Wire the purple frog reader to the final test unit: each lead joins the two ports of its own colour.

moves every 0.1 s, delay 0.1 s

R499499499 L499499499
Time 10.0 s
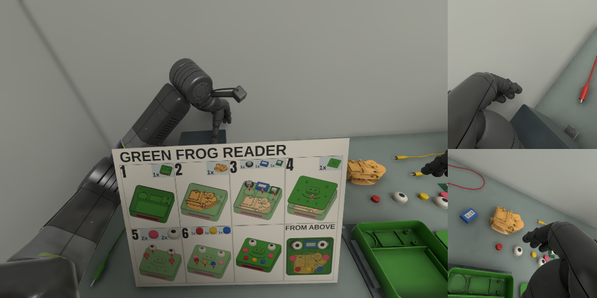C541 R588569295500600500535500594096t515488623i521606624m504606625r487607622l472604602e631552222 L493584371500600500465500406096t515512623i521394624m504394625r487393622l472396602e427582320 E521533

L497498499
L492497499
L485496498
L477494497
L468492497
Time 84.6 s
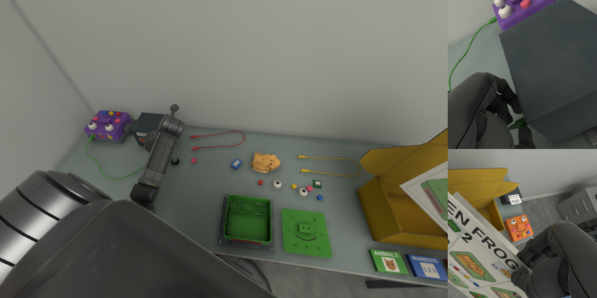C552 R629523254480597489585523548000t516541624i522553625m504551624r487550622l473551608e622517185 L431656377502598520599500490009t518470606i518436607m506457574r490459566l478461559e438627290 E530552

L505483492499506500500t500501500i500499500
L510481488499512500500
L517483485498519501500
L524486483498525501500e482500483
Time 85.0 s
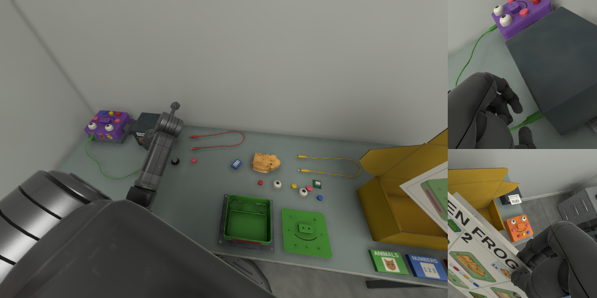C552 R629523254480597489585523548000t516541624i522553625m504551624r487550622l473551608e621517185 L434649373504598519598500479010t518471606i518435607m506457574r490459566l478461559e437628288 E530552

L531490484497530501500
L536493488497534501500
L537498496497536501500
L535503506497536502500
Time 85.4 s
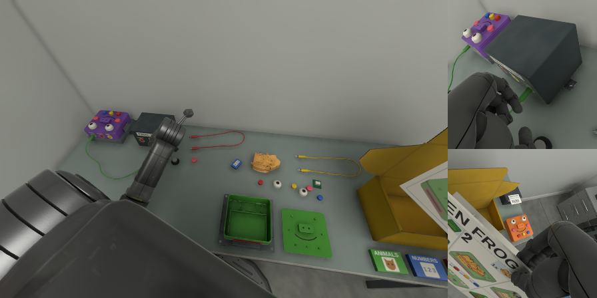C552 R629523254480597489585523548000t516541624i522553625m504551624r487550622l473551608e622517185 L446646368508599513581501442010t518471606i518435607m506457574r490459566l478461559e430627282 E530552

L531508516498536502500
L526512523498536502500e480488516
L519515527498533501500
L512516527499528501500
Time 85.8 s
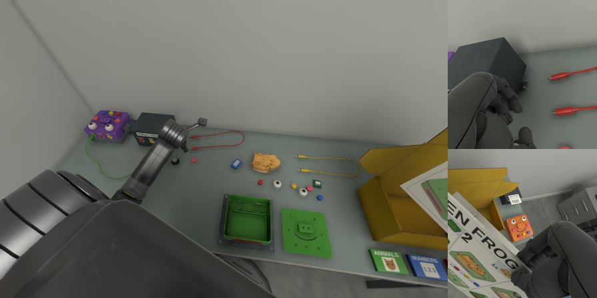C552 R629523254480597489585523548000t516541624i522553625m504551624r487550622l473551608e621517185 L457648372509599506550501414010t518471606i518435607m506457574r490459566l478461559e424625285 E530552

L507514523500522501500
L504510517500515501500
L502506511500509500500
Rt501530484i498478488r501496498
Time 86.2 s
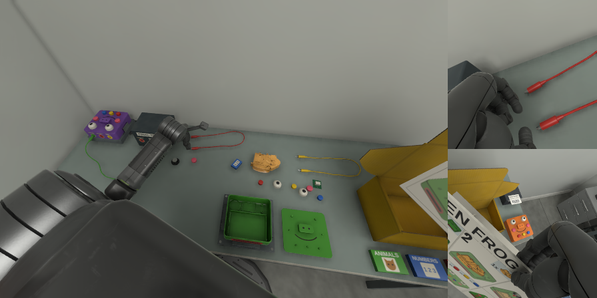C552 R629523254480597489585523548000t516541624i522553625m504551624r487550622l473551608e622517185 L461654381508600501519500402010t518471606i518435607m506457574r490459566l478461559e419621291 E530552

hold
hold
Ri499479489 L501504500500500500500
L504508500
